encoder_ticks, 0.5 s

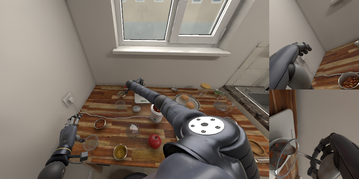R joints 48 31 -42 51 -15 -79 23, 627 -548 113, -37 -74 -56, 90 -44 -1, 0, tips 18 35 106, 19 54 108, 7 44 66, -10 42 59, -22 41 54. L joints 0 20 -28 124 2 -37 24, 497 44 173, 54 -37 -76, -73 24 -64, 96, tips 15 23 117, 21 -117 117, 4 -117 118, -13 -118 115, -27 -112 97. Torso joints 823. Base. Head -37 41. Camera 118 -51 682, 60 -45 -66, -60 -80 0
2593,2406,1575,2634,1882,1148,2310,0,18,35,106,19,54,108,7,44,66,-10,42,59,-22,41,54,2044,2273,1726,3461,2068,1623,2323,96,15,23,117,21,-117,117,4,-117,118,-13,-118,115,-27,-112,97,823,0,0,2048,1631,2515

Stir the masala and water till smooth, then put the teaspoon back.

2513,2481,1580,2801,1919,1080,2328,0,19,40,104,20,49,105,7,44,67,-10,42,59,-21,41,54,2045,2274,1727,3460,2070,1623,2324,96,15,23,117,21,-117,117,4,-117,118,-13,-118,115,-28,-114,95,822,0,0,2048,1631,2515
